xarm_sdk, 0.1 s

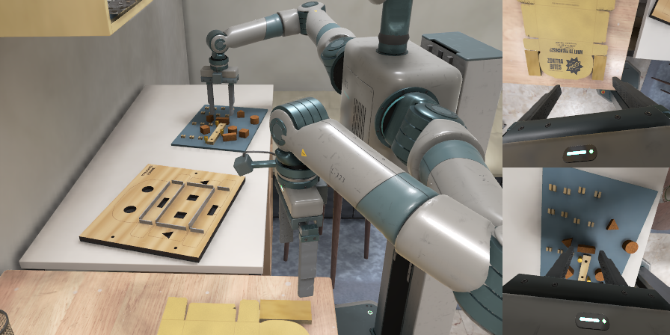R 383 -658 61, 0 0 -100, -94 33 0, 62. L 355 364 207, 0 0 -100, 0 -100 0, 128. Base. Camera 516 980 761, -12 -86 -50, -99 16 -3
right.set_servo_cartesian([383.2, -658.0, 60.7, 180.0, 0.2, -109.5])
right.set_gripper_position(410)
left.set_servo_cartesian([354.8, 363.7, 207.4, 179.9, 0.0, 0.1])
left.set_gripper_position(850)
base.move(0.0, 0.0, 0.0)

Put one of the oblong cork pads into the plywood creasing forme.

right.set_servo_cartesian([383.2, -658.0, 58.4, 179.9, 0.3, -109.5])
base.move(-0.1, 0.0, 0.0)
